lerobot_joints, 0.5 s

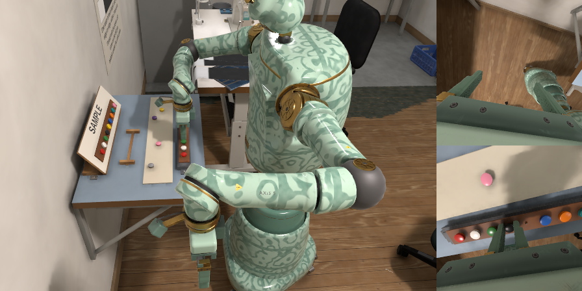R joints 77 30 -86 118 109 -114 126, 378 -88 891, 0 0 -100, -3 -100 0, 19. L joints 31 101 -20 100 137 -111 43, 363 546 1056, 0 0 -100, 0 -100 0, 110. Torso joints 314. Base. Camera 400 966 1712, -11 -76 -64, -99 12 3
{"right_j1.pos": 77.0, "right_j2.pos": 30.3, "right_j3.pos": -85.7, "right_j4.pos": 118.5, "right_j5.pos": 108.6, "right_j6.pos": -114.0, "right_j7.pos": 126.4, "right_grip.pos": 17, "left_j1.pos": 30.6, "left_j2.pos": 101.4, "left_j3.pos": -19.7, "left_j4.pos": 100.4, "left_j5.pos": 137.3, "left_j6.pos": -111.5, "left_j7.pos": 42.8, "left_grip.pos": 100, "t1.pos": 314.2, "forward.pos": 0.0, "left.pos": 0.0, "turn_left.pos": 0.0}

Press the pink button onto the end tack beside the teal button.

{"right_j1.pos": 78.5, "right_j2.pos": 30.4, "right_j3.pos": -85.8, "right_j4.pos": 118.8, "right_j5.pos": 110.5, "right_j6.pos": -114.1, "right_j7.pos": 126.8, "right_grip.pos": 31, "left_j1.pos": 30.6, "left_j2.pos": 101.4, "left_j3.pos": -19.5, "left_j4.pos": 100.4, "left_j5.pos": 137.4, "left_j6.pos": -111.6, "left_j7.pos": 42.8, "left_grip.pos": 100, "t1.pos": 313.9, "forward.pos": 0.0, "left.pos": 0.0, "turn_left.pos": 0.0}
